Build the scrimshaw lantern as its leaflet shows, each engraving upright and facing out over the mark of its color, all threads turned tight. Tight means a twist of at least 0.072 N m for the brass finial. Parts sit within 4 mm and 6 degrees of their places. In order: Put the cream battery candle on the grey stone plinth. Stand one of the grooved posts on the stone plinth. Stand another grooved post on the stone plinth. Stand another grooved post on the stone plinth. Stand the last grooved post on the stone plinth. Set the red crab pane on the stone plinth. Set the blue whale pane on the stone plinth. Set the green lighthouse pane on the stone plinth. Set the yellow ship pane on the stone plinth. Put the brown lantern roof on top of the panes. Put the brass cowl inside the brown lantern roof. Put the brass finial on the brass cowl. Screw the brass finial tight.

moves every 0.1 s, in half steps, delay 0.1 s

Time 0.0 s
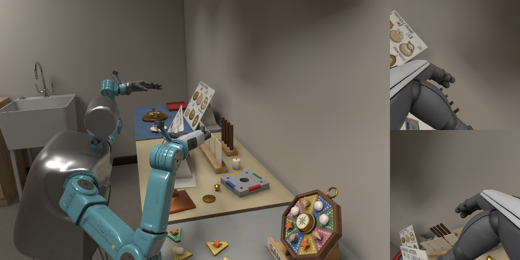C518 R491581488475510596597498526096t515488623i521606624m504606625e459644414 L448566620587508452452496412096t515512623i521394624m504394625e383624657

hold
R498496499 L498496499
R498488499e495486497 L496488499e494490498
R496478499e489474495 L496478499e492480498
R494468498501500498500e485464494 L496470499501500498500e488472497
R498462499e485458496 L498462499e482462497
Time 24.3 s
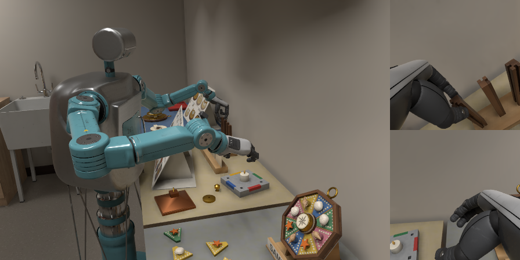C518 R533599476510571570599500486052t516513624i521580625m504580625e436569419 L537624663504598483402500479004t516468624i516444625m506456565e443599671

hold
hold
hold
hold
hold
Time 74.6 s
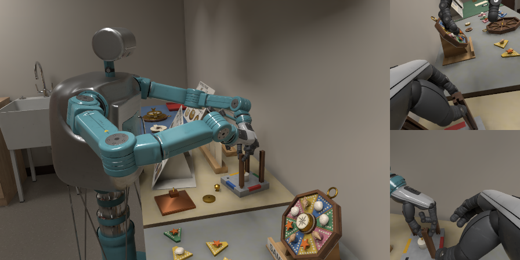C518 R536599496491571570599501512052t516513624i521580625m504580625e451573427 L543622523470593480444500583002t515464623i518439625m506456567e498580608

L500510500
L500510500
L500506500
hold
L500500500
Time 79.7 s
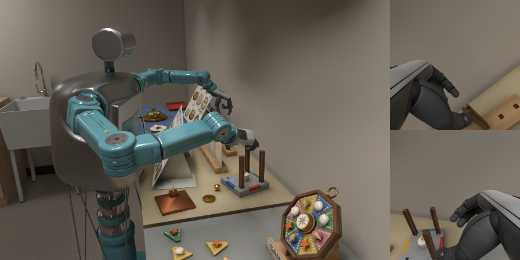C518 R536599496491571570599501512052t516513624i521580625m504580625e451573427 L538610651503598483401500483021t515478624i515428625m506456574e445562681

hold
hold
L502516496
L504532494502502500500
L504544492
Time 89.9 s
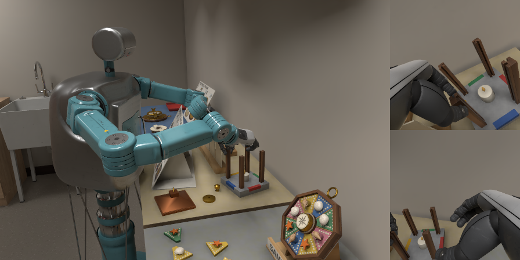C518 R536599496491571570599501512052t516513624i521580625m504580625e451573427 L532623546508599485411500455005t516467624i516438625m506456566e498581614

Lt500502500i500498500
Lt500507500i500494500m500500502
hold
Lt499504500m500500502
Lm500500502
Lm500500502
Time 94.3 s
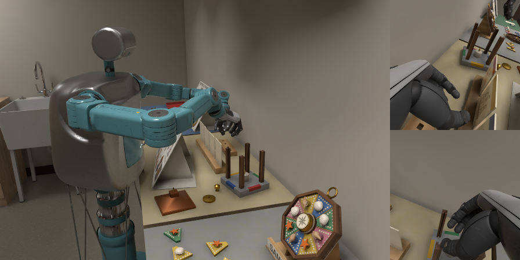C518 R531601544491589544599501517021t515529623i521564625m504567625e474564452 L529627628443562446423482561015t515474624i516432625m506456574e470582665

R489554599526496503500t500499500i499500500m501500500
R491558591530496504500t500504499i500497499m500498499
R490556581532498506500t500496501i501504501m500500501
R493546560528498505500m500500501
R496532542520498503500
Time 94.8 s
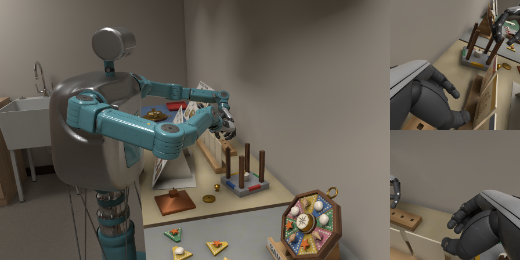C518 R528616570485574566598501521021t515529624i521565625m504566625e477583468 L530627628443562446423482561015t515474624i516432625m506456574e470582665

R499516522t500498501
R500504506
hold
hold
hold
R497512510
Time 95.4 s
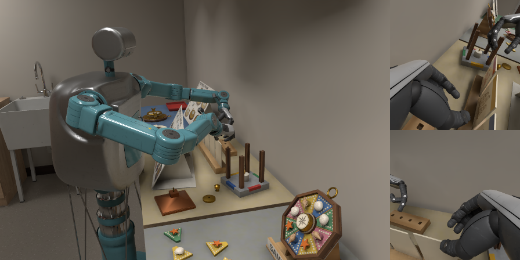C518 R527618573485571569598501521023t515527624i521566625m504566626e477585470 L529627628443562446423482561015t515474624i516432625m506456574e470582665

R495524522
R492532530
R492534532
R492532530
R493526526
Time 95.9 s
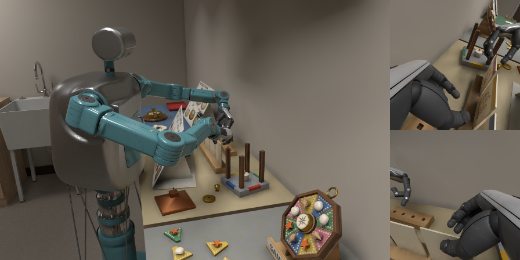C518 R526625580484571569598501522023t515527624i521566625m504566626e477589475 L529627628443562446423482561015t515474624i516432625m506456574e470582665

R497516516
hold
hold
hold
Rt500506500i500495500m500494500
R500500500502500500500
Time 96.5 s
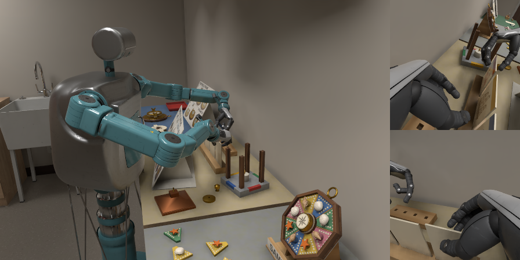C518 R525628582485571569598501521021t515529625i522565625m504565626e476592478 L529627628443562446423482561015t515474624i516432625m506456574e470582665

Ri500495500m500494500
Rt500505500i500495500m500494500
Rt500504500i500495500m500494500
Rt500505500i500495500m500494500
Rt500505500i500495500m500494500
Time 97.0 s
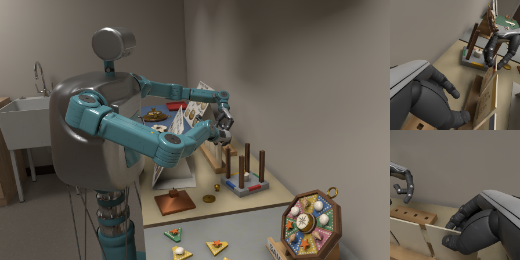C518 R525628582485570569598500521004t515537625i522556626m504554626e476592478 L529627628443562446423482561015t515474624i516432625m506456574e470582665

Rt500505500i500495500
Rt500503499i499498499m500498499
Rt501511496i499494497m500496497
R500502500t502518492i499491495m500493495
Rt502519492i499490495
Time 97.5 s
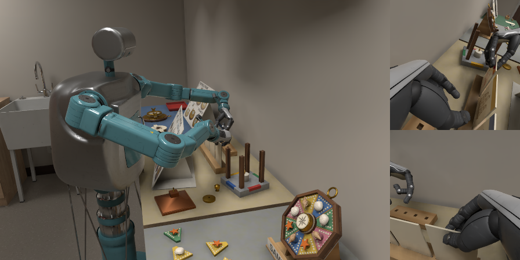C518 R525628582485570569598500521000t515539624i521553625m504553626e476592478 L529627628443562446423482561015t515474624i516432625m506456574e470582665

Ri499489495m501492496
Rt503518493i499489496
hold
hold
Rt502518493
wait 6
R500484500
R502470500
R502458498500502500500
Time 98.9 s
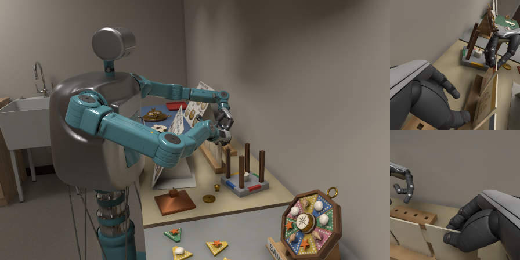C518 R525627582485570569598500521000t516540624i521552625m505552625e476591478 L530627628443562446423482561015t515474624i516432625m506456574e470582665

R504452494500506500500
R513436483500520500500
R525420471500534500500
R530410458500544500500
R536408452500550500500
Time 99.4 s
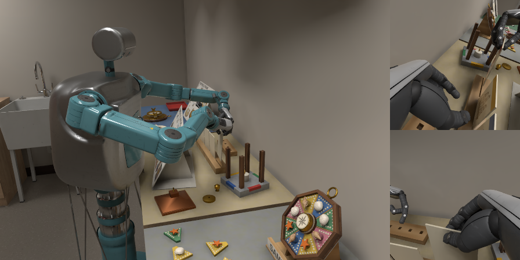C518 R528611579495570571600500507000t516540624i521552625m505552625e478586476 L530627628443562446423482561015t515474624i516432625m506456574e470582665

R538408450500554500500
R536412450498554500500e517446511
R535422444498554500500e518422507
R537432438498554500500e514410501
R536446428498554500500e508424500 L500498500
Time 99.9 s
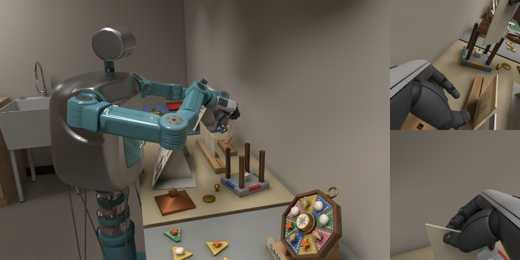C518 R539588565528571565592500460000t516540624i521552625m505552625e482573476 L529627628443562446423482561015t515474624i516432625m506456574e470582665

R534462420498554500500e502436496
R533484408498552500500e499456490
R533500400498550500500e495462480
R529514406498546500500e495474482
R524520421498538498500e495476486
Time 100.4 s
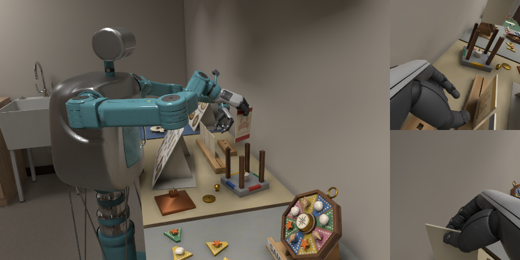C518 R550580538557571541559500419000t516540624i521552625m505552625e482556472 L530627628443562446423482561015t515474624i516432625m506456574e470582665

R515528447498526500500e498490492
R508526470500514500500
R503518488500506500500
hold
hold
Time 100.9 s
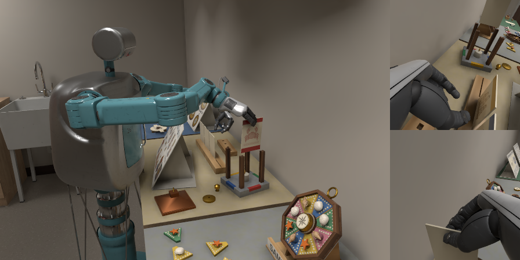C518 R553586528564571531544499410000t516540624i521552625m505552625e482556471 L530627628443562446423482561015t515474624i516432625m506456574e470582665

hold
R500506500494500496500
R500510500490500493500
R500506500494500492500
R500502500
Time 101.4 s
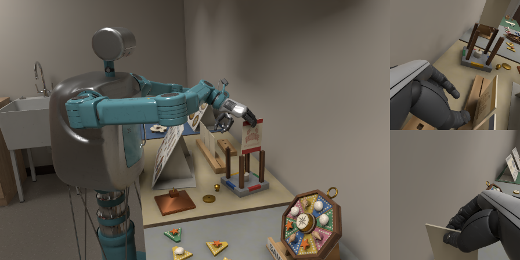C518 R554587527566570528544494410000t516540624i521552625m505552625e482556471 L529627628443562446423482561015t515474624i516432625m506456574e470582665

hold
hold
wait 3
R500502500
R500506500
R500510500
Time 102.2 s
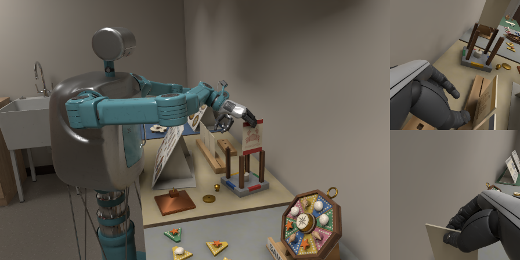C518 R554588527567569527544493410000t516540624i521552625m505552625e482557471 L529627628443562446423482561015t515474624i516432625m506456574e470582665

R500510500
R500508500
R500506500
R500504500
hold
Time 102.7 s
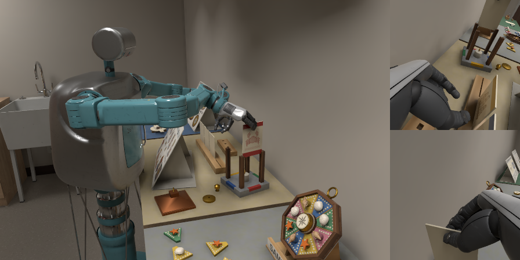C518 R554590527567569527544493410000t516540624i521552625m505552625e482558471 L529627628443562446423482561015t515474624i516432625m506456574e470582665

hold
R500520500
R500544500
R500564500
R500572500
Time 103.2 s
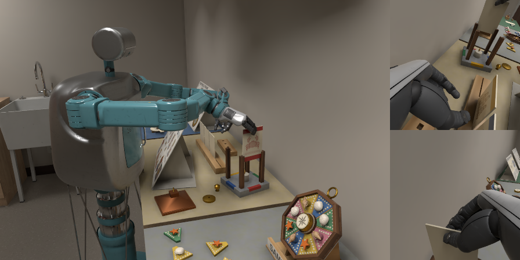C518 R554598527567569527544493410000t516540624i521552625m505552625e482562471 L530627628443562446423482561015t515474624i516432625m506456574e470582665

R498576502
R498576502
R500574500
R500568500
R498552500
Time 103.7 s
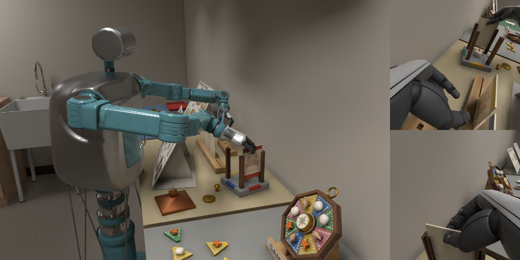C518 R554616528567569527544493410000t516540624i521552625m505552625e482571473 L529627628443562446423482561015t515474624i516432625m506456574e470582665

R498534500e500508506
R500516500
hold
L500500500
hold
Rt502514495i499492497m500494497
Rt501505499i500497499m500498499
Rt500499500i500501500m500501500
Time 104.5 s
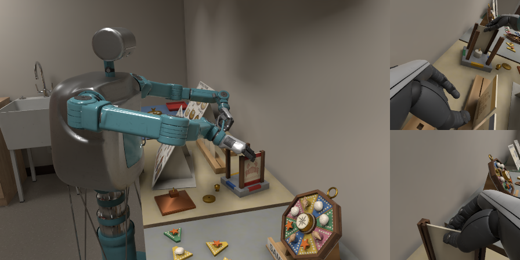C518 R553623528567569527544493410001t516538625i521554625m505553626e481574475 L529627628443562446423482561015t515474624i516432625m506456574e470582665

Rt500499500i500501500
Rt500499500i500502500m500502500
Rt500498500i500502500m500502500
Rt500494500i500506500m500507500
Ri500506500m500507500
Ri500505500
hold
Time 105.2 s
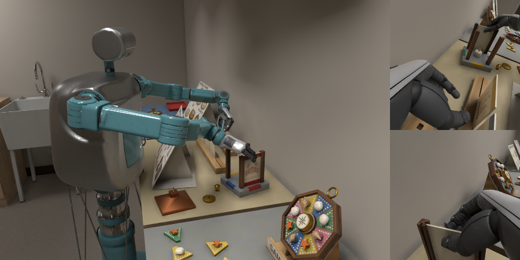C518 R554623528567569527544493410014t516532625i521560625m505561626e481574475 L529627628443562446423482561015t515474624i516432625m506456574e470582665

Rm499501500
Rt499500500
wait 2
Lt500501501i499498501m500500501
Lt500509502i500490502m499499512
Lt500522502i501480502m498491532
Lt500532499i504471499m497462546
Lt501527497i503477498m497441537
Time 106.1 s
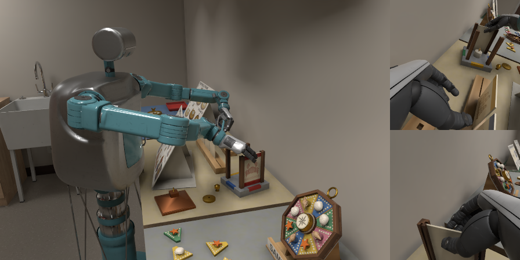C518 R554623528567569527544493410015t515532625i521561625m504562626e481574475 L529627628443562446423482561039t515488627i516416628m505453598e470582665

Lt500518497i505483497m500448518
Li503492498m501474503
Lm501490499
hold
R494494498 L498498496502508496500t500493501i500506501m500504499
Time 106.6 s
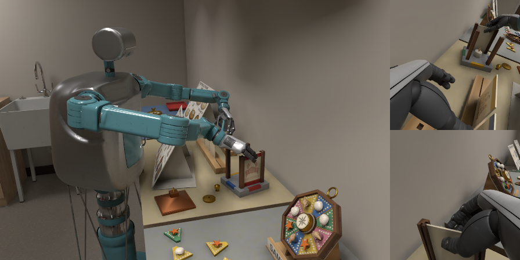C518 R554623528567569527544493410015t515532625i521561625m504562626e481574475 L529627628443562446423482561096t515512623i521395624m504396626e470582665

R482482493 L494498490503518488500t500488501i500512501m500511500
R473464481500496500500 L489494485505534478500t500484501i500512501m500512500
R468446466500488500500e491442440 L483490479506552468500t500487500i500511500m500512500
R469432445500478502500e475424409 L481488477506564460500t500488500i500511500m500512500e517488489
R476420429502468502500e452426382 L479488479504572458500t500486500i500511500m500512500e517486489
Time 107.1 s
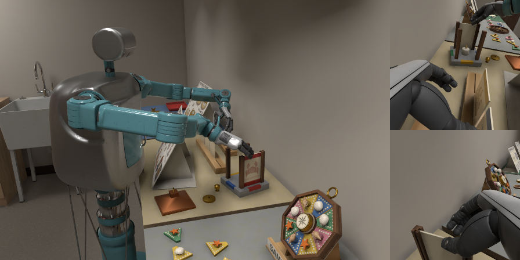C518 R547613523565569531549493413015t515532625i521561625m504562626e479563461 L527626626443575467443493582069t515494624i521410626m504409625e473581663

R482414421502458504500 L479486485504576458500t500486500i500511500m500512500
R486416415502454504500 L480486491502578460500t500489500i500511500m500512500
R484426415502452504500e396466381 L480484497498580462500t500491500i500512500m500512500
R474442419500448504500e391482397 L480486503496582464500t500495500
R462462426500446504500e394482419 L480484509494582468500t501496499i500504499m500502499
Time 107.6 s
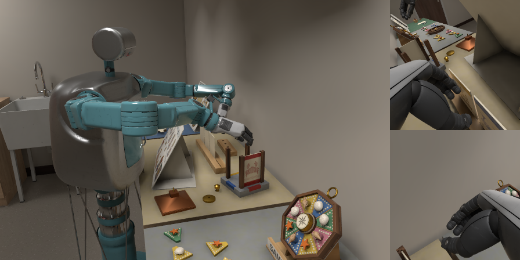C518 R542594504548570552576496435015t515532625i521561625m504562626e461552435 L522623624462593499503502600036t515478624i521427626m504427625e476579661

R453482432502446504500 L481482513495584472500t500501500i500503500m500502500
R449496440502450502500 L481480515493580476500t500497500i500503500m500504500e504482502
R451512450502456502500 L481484517491572482500e502474508
R454518460500460502500 L483484519489564489500t501494499i500505499m500502499e499466510
R450526464500460502500 L479482521490564493500t500501500i500501500m500501500e497462510
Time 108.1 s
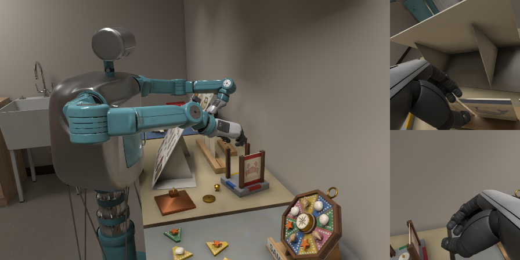C518 R529590488518571569597498476015t515532624i521561625m504562626e436550419 L518619628492599510570499572025t515474624i521433625m504433625e477574662

R442534465500458502500 L475480525488566495500t500497500i500502500m500501500e493464512
R446534469500462502500 L477482523488558497500t500492498i500505498m500503499e495468510
R457526478500470502500 L483486519490542499500t501486496i500509497m500505498e491470510
R473516489498480502500 L489492513494526500500t500503501i500497501m500499501e494476506
R490508497
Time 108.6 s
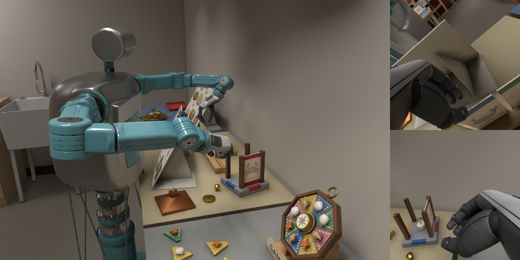C518 R514598479494570571600500509015t515532624i521561625m504562626e427557415 L513614634500600501596499526011t516465622i521440623m504437624e475565665

R498502500500498500500
R500500500 Lm500499500
hold
hold
L500510500
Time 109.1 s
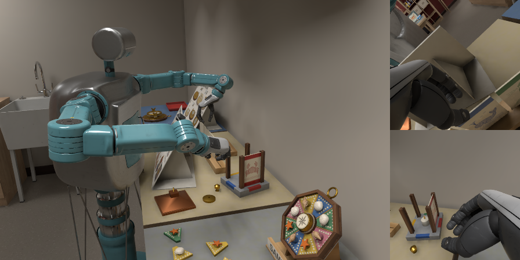C518 R513598479491571570599500512015t515532624i521561625m504562626e426558415 L512614634500600500598500522023t515472625i521434626m504434625e475563665

L500524500
L500538500
L500546500
L500546498
L500542498
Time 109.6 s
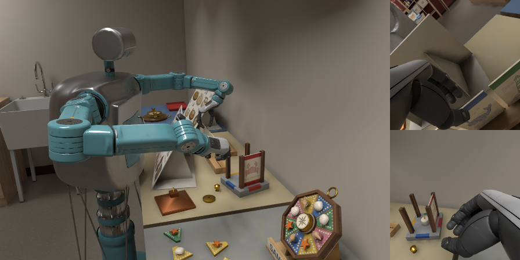C518 R513599479491571570599500512015t515532624i521561625m504562626e426558415 L512624634500600500598500522023t515472625i521434626m504434625e475567664

L500530500
hold
hold
hold
Lt500496500i500505500m500503500
Lt500494500i500506500m500505500
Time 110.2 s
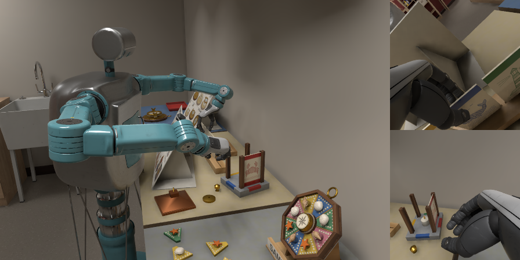C518 R513598479491571570599500512015t515532624i521561625m504562626e426558415 L512628634500600500598500522022t515471625i521435626m504435625e475568664

Lt500494500i500507500m500505500
Lt500495500i500507500m500505500
Lt500495500i500507500m500505500
Lt500495500i500507500m500505500
Lt500495500i500506499m500505500
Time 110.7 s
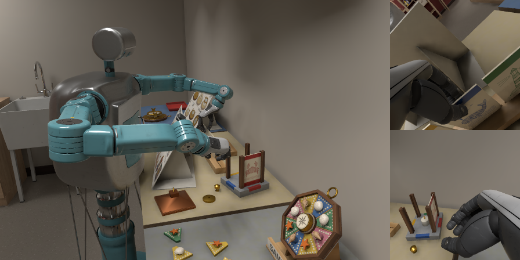C518 R513599479491571570599500512015t515532624i521561625m504562626e426558415 L512628634500600500598500522004t515463625i521446626m504443625e475568664

Lt500495500m500505500
Lt500499499m500505500
Lt500493497i500507498m500501499
Lt501485495i499511496m500502498
Lt502478492i498515494m500504497
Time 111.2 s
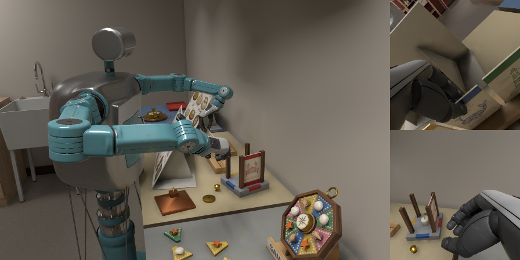C518 R513599479491571570599500512015t515532624i521561625m504562626e426558415 L512628634500600500598500522000t515462625i521448626m504447625e475568664

hold
Li499516493
Lt503480492m501505497
hold
hold
Lt506480492
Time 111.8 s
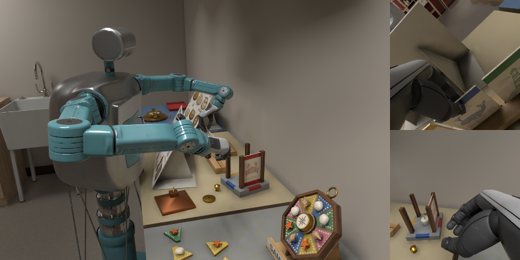C518 R513598479491571570599500512015t515532624i521561625m504562626e426558415 L512628634500600500598500522000t513460624i517448626m505447624e475568664

Li503510497
Lt507480492
hold
hold
Li499511496
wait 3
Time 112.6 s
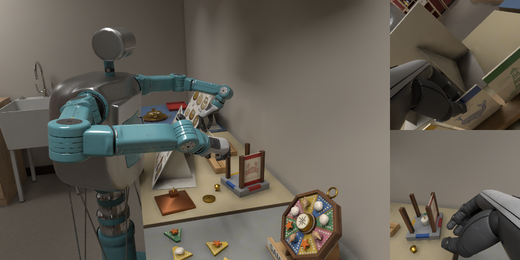C518 R513599479491571570599500512015t515532624i521561625m504562626e426558415 L512627634500600500598500522000t516460624i520448626m505447624e475568664

L500486500
L500470500
L500460500500498500500
L500458498500492500500
L500464498500478500500
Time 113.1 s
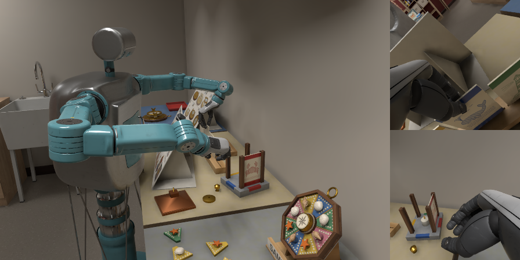C518 R513598479491571570599500512015t515532624i521561625m504562626e426558415 L512620634500600500597500524000t516460624i520448626m505447624e475566665

L500474498500462500500
L500482498500452500500e481488517
L500486498498448500500
L500488498498448500500
L500488498500448500500
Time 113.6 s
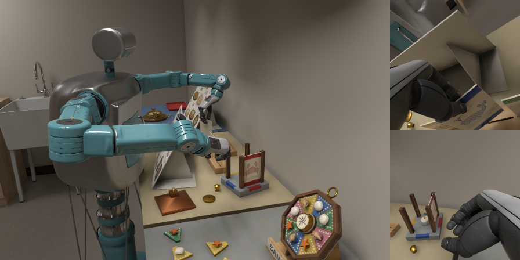C518 R513599479491571570599500512015t515532624i521561625m504562626e426558415 L512615633500600500578500562000t516460624i519448626m505447624e469564669

L502482498500446500500
L502474498498446500500
L504464498498446500500
L506454498500446500500
L508444498500448500500
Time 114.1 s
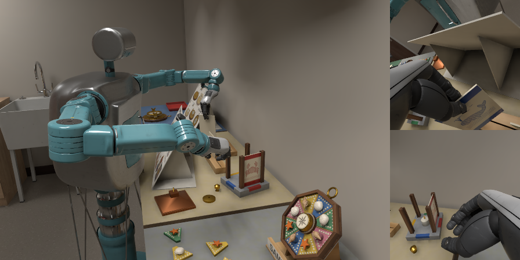C518 R513598479491571570599500512015t515532624i521561625m504562626e426558415 L513607633500600500538500592000t516460624i519448626m505447624e460562675

L510434498500448500500
L512424497500446500500
L514418493500446500500
L515420483500448500500
L517430473498446500500
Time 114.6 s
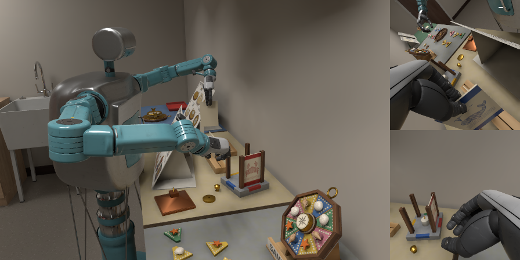C518 R513598479491571570599500512015t515532624i521561625m504562626e426558415 L516589631500600501495499600000t516460624i519448626m505447624e455559678

L518444459498446500500
L517456447500446500500e506484498
L519468433500446500500e514484495
L518478421500446500500e525484489
L519490409498446500500e539486480
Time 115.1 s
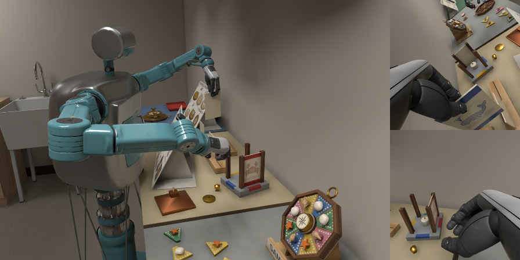C518 R513598479491571570599500512015t515532624i521561625m504562626e426557415 L521576618500600500447499585000t516460624i519448626m505447624e456555677

L521498401498446498500e553484471
L521506397498446498500e564480459
L521508393498446498500e573474444
L521508391498446500500e579466432
L521508391500446500500
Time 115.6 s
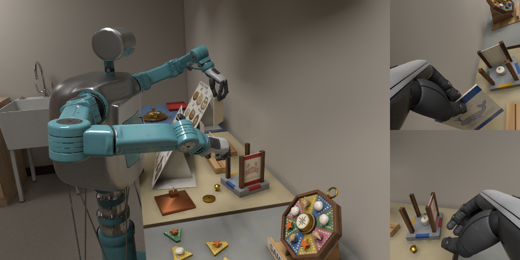C518 R513599479491571570599500512015t515532624i521561625m504562626e426558415 L526577590500600500413500550000t516460624i519448626m505447624e471550667

L521508393500446498500
L521510393500446498500
L521510393498446498500
L521508391498446498500
L521510391500446498500e539478350
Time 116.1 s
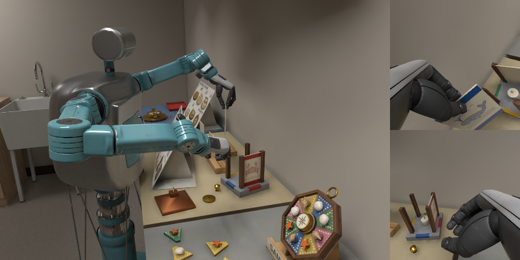C518 R513599479491571570599500512015t515532624i521561625m504562626e426558415 L532579561501600500400501502000t516460624i519448626m505447624e492541638

L519514393500446500500e523484351
L517516403500452498500
L516518419500460498500
L511522445500472498500
L504524468500484498500
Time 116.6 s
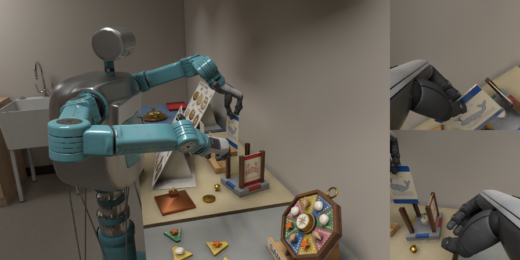C518 R513599479491571570599500512015t515532624i521561625m504562626e426558415 L537583536501600501408501460000t516460624i519448626m505447624e497539600

L501514486
L502504496500498500500
hold
hold
L500504502496502496500
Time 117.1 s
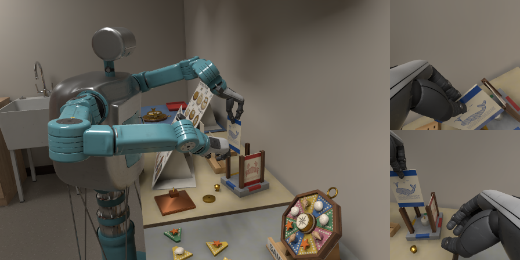C518 R513598479491571570599500512015t515532624i521561625m504562626e426558415 L537586533501600501411502455000t516460624i519448626m505447624e497541593

L500508502494504494500
hold
hold
L500500498
hold
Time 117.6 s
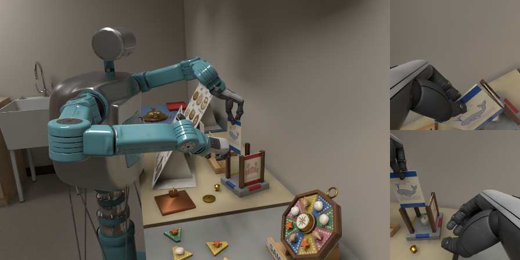C518 R513599479491571570599500512015t515532624i521561625m504562626e426558415 L537587533504600498410503457000t516460624i519448626m505447624e497542595

hold
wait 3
L502500500
L502500502
L502502502
L500506502
